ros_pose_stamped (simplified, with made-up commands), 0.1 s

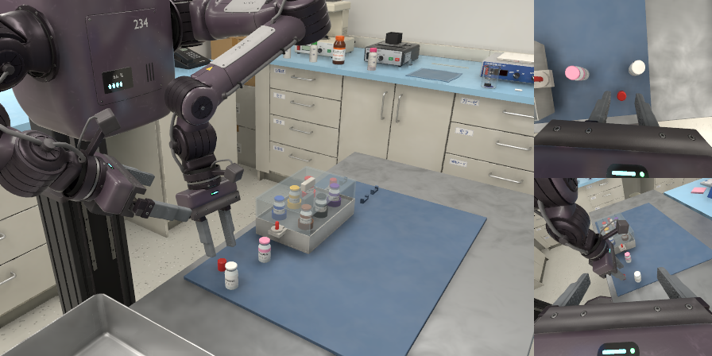R 351 -143 1072, 19 84 -51, 95 -28 -11, 110. L 355 -17 914, 30 -5 -95, -18 -98 0, 39. Base. Camera 868 -600 1420, -52 74 -43, 82 57 0
right_pose: {position: {x: 0.3511, y: -0.1433, z: 1.0723}, orientation: {x: -0.713, y: -0.497, z: -0.365, w: 0.333}}
right_gripper: {position: 0.1100}
left_pose: {position: {x: 0.3552, y: -0.0174, z: 0.9136}, orientation: {x: 0.984, y: -0.090, z: 0.152, w: 0.013}}
left_gripper: {position: 0.0391}
base: {forward: 0.0000, left: 0.0000, turn_left: 0.000}

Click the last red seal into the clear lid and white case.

right_pose: {position: {x: 0.3512, y: -0.1433, z: 1.0723}, orientation: {x: -0.713, y: -0.497, z: -0.365, w: 0.333}}
left_pose: {position: {x: 0.3548, y: -0.0164, z: 0.9011}, orientation: {x: 0.985, y: -0.090, z: 0.150, w: 0.014}}
base: {forward: 0.0001, left: -0.0001, turn_left: 0.000}
